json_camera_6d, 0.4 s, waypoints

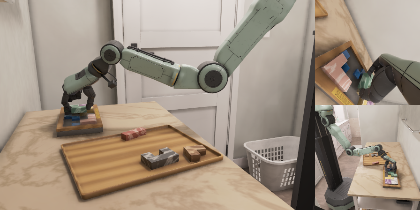R -300 7 978, -16 70 69, -95 7 -29, 30, tips 19 22 149, 19 89 150, 8 54 76, -14 52 67. Base. Camera 316, -1 -97 -25
{"arm": {"position": [-0.300, 0.007, 0.978], "rotation": [0.251, 0.709, -0.659, -0.955, 0.069, -0.290], "gripper": 0.030, "thumb": [0.019, 0.022, 0.149], "index": [0.019, 0.089, 0.150], "middle": [0.008, 0.054, 0.076], "ring": [-0.014, 0.052, 0.067]}, "base": [0.000, 0.000, 0.000]}

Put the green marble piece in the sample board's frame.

{"arm": {"position": [-0.298, 0.012, 0.982], "rotation": [0.255, 0.703, -0.664, -0.952, 0.065, -0.298], "gripper": 0.015, "thumb": [0.022, 0.061, 0.137], "index": [0.025, 0.053, 0.139], "middle": [0.008, 0.053, 0.076], "ring": [-0.014, 0.051, 0.067]}, "base": [0.001, 0.000, 0.000]}
